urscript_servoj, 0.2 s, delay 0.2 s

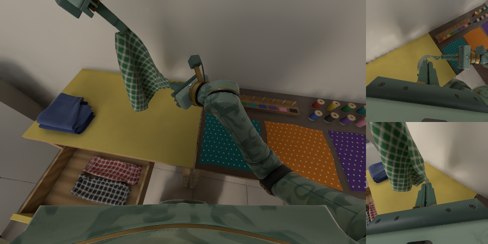R joints 33 8 -38 122 39 -82 26, 515 30 970, 68 58 -44, 69 -71 13, 2. L joints 114 50 -82 102 128 -84 25, 545 158 1143, 34 -47 -81, -81 -59 0, 2. Torso joints 286. Base. Head 0 58. Camera 156 0 1306, 53 0 -85, 0 -100 0
servoj([0.5736, 0.1463, -0.6668, 2.1220, 0.6787, -1.4265, 0.4469]) # right
rq_move(251) # right
servoj([1.9932, 0.8792, -1.4333, 1.7888, 2.2268, -1.4658, 0.4371]) # left
rq_move(251) # left
set_torso([0.286])
set_base([0.000, 0.000, 0.0000])
set_head([-0.0012, 1.0113])

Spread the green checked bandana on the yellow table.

servoj([0.7538, 0.1690, -0.6367, 2.1142, 1.0873, -1.8320, 0.5560]) # right
rq_move(255) # right
servoj([1.9403, 0.8999, -1.4195, 1.7177, 2.3520, -1.4994, 0.1483]) # left
rq_move(255) # left
set_base([0.000, 0.000, 0.0004])
